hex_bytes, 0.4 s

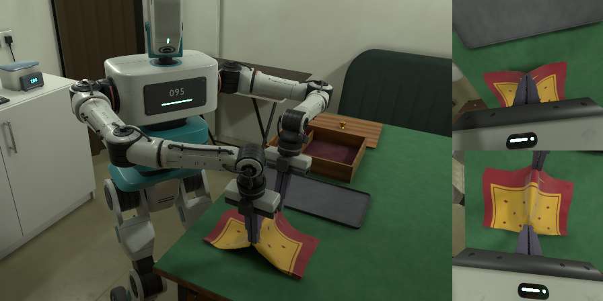R 93 696 835, 10 98 17, 87 0 -50, 2. L 174 696 977, -10 98 -17, 87 0 -50, 2. Base. Camera 766, 1 47 88, 100 -3 0

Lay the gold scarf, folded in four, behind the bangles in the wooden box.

89988345878A7FB860F9B71A8EE4737B87E2881FA0800800800
